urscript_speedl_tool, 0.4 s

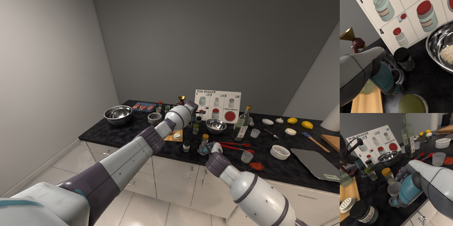R 233 592 530, -35 68 65, 88 0 48, 63, tips 21 16 154, 30 99 155, 6 99 154. L 203 621 844, 2 100 -5, -16 -5 -99, 62, tips 20 -15 153, 30 -96 155, 5 -98 155. Base. Camera 1555, 0 51 86, 100 0 0

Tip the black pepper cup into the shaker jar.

speedl(in_tool([0.000, 0.000, 0.000, 0.00, 0.00, 0.00]), a=5) # right
rq_move(120) # right
set_thumb([0.000, 0.000, 0.000]) # right
set_index([0.000, 0.000, 0.000]) # right
set_middle([0.000, 0.000, 0.000]) # right
speedl(in_tool([0.012, 0.028, 0.003, 0.01, 0.00, 0.10]), a=5) # left
rq_move(154) # left
set_thumb([0.000, 0.000, 0.000]) # left
set_index([0.000, 0.000, 0.000]) # left
set_middle([0.000, 0.000, 0.000]) # left
set_base([0.000, 0.000, 0.000])
